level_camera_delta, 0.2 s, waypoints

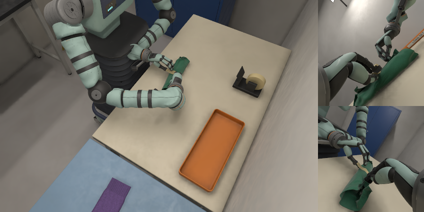R 60 839 652, -10 86 50, 40 -42 81, 0, tips 11 49 100, 17 34 102, 3 39 105. L 43 838 722, 74 57 -36, -52 82 25, 13, tips 13 -27 104, 18 -53 105, 4 -53 105. Base. Camera 883, -1 85 52, 100 1 0

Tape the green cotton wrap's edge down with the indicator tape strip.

R500500500t506526479i496479484m501487491 L499501499501499500508t500504500i500498500m500497500 B500500500
